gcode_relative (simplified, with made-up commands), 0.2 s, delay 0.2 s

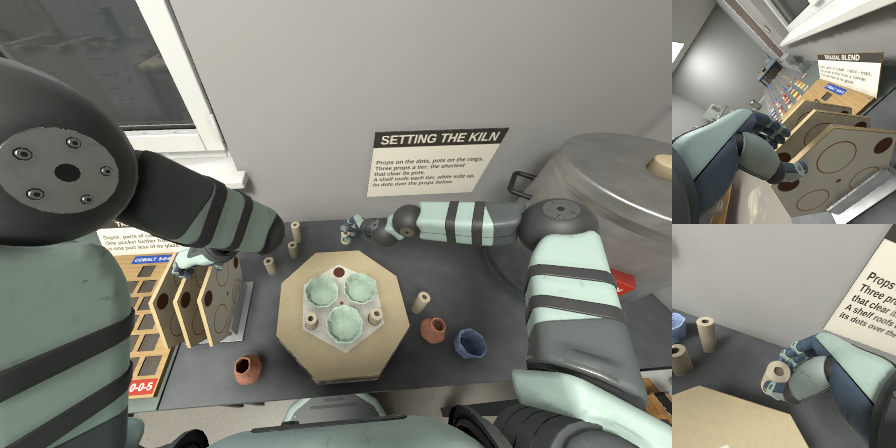R 573 -70 139, 11 49 -87, 98 -21 1, 25, tips 13 20 104, 18 57 105, 3 59 105, -11 52 102. L 411 268 256, 7 21 -97, 1 -98 -21, 40, tips 13 -13 104, 18 -66 105, 4 -66 105, -11 -66 102. Base. Head -4 49. Camera 133 -6 697, 66 -5 -75, -7 -100 0

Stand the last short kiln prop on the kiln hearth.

T1 G91 G1 X-30.1 Y9.0 Z-8.2 A0.0 B-0.1 C3.9 S10.0
T2 G91 G1 X-0.2 Y-0.3 Z0.1 A0.0 B0.0 C0.0 S39.8
